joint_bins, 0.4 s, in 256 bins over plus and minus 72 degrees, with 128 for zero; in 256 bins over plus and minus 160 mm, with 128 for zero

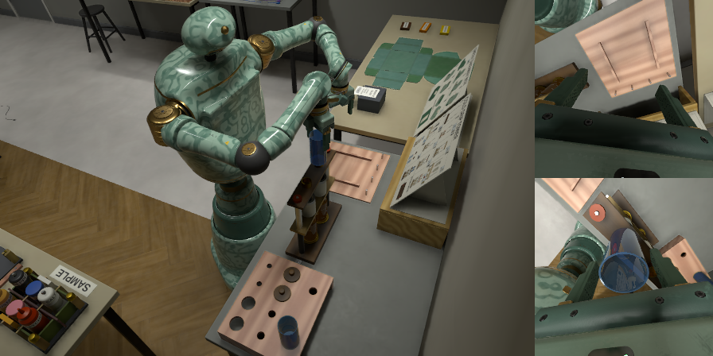R joints 92 3 -75 92 -141 132 153, 403 46 428, 0 0 -100, 91 -40 0, 74. L joints 65 80 -73 130 110 -102 -128, 329 347 296, 0 0 -100, 49 87 0, 100. Torso joints 398. Base. Camera 866 -772 1234, -46 53 -72, 82 56 -11

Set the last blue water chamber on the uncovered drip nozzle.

140 133 132 127 135 135 122 184 128 128 128 128 128 128 128 233 128 128 128 128
